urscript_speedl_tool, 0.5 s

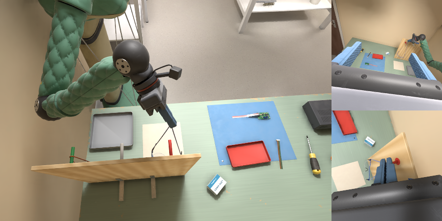R 21 512 244, 49 73 -47, -4 -52 -86, 2. L 378 121 1097, 6 21 -98, -100 -4 -7, 110. Camera 996, 1 88 48, 100 -1 0

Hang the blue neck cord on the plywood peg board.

speedl(in_tool([-0.039, 0.035, 0.083, 0.00, 0.00, 0.00]), a=5) # right
rq_move(243) # right
speedl(in_tool([0.000, 0.000, 0.000, 0.00, 0.00, 0.00]), a=5) # left
rq_move(0) # left
